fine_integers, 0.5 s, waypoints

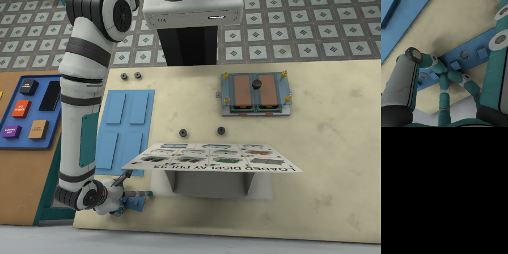R 721 -213 4, 0 0 -100, 99 -14 0, 11, tips 0 -13 132, 106 -35 135, 8 11 132, -8 11 132, -101 -33 139. Base. Camera 760 110 739, -39 -10 -92, -3 99 -10
72079,-21331,407,-23753,-20533,65,1065,0,-1284,13188,10572,-3453,13541,820,1089,13192,-788,1097,13195,-10119,-3309,13890,0,0,0

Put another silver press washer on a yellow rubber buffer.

72086,-21346,3829,-23774,-20558,69,0,0,-1116,13034,9539,-3111,14238,720,959,13048,-699,955,13050,-10161,-3327,13873,0,2,1
